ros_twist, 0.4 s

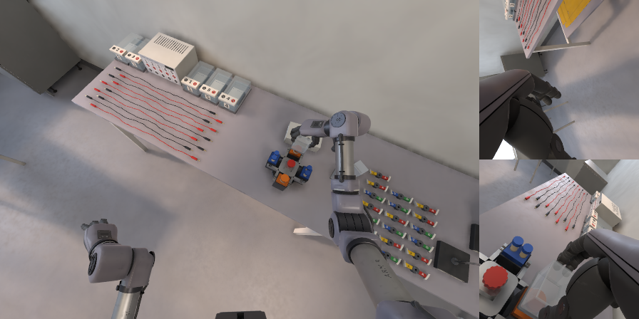R 562 -276 210, 0 1 -100, 49 87 1, 54, tips 15 12 125, 24 80 125, 5 80 125, -12 43 55, -28 40 51. L 189 449 262, -34 69 -63, -94 -21 27, 96, tips 15 12 123, 26 -105 124, 5 -106 125, -16 -106 122, -40 -102 103. Base. Camera 216 -2 917, 36 -1 -93, -3 -100 0

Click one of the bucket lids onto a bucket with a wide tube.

right_twist: {linear: {x: 0.001, y: 0.000, z: -0.004}, angular: {x: 0.00, y: 0.00, z: 0.00}}
right_gripper: {position: 0.039}
right_thumb: {thumb_x: 0.000, thumb_y: 0.000, thumb_z: 0.000}
right_index: {index_x: 0.000, index_y: 0.000, index_z: 0.000}
right_middle: {middle_x: 0.000, middle_y: 0.000, middle_z: 0.000}
right_ring: {ring_x: 0.000, ring_y: 0.000, ring_z: 0.000}
right_little: {little_x: 0.000, little_y: 0.000, little_z: 0.000}
left_twist: {linear: {x: 0.000, y: 0.000, z: 0.000}, angular: {x: 0.00, y: 0.00, z: 0.00}}
left_gripper: {position: 0.096}
left_thumb: {thumb_x: 0.000, thumb_y: 0.000, thumb_z: 0.000}
left_index: {index_x: 0.000, index_y: 0.000, index_z: 0.000}
left_middle: {middle_x: 0.000, middle_y: 0.000, middle_z: 0.000}
left_ring: {ring_x: 0.000, ring_y: 0.000, ring_z: 0.000}
left_little: {little_x: 0.000, little_y: 0.000, little_z: 0.000}
cmd_vel: {linear: {x: 0.000, y: 0.000}, angular: {z: 0.000}}
